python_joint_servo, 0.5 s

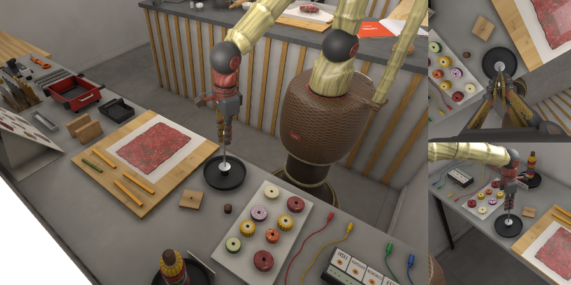R joints 0 -2 58 64 0 59 -163, 614 2 184, 0 0 -100, -29 -96 0, 7. Torso joints 258. Base. Camera 1024 493 759, -43 -59 -68, -78 62 -4
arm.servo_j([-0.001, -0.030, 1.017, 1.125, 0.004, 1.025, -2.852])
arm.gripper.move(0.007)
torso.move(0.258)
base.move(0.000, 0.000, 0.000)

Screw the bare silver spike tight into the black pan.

arm.servo_j([-0.011, -0.004, 0.985, 1.133, 0.000, 1.021, -1.693])
arm.gripper.move(0.000)
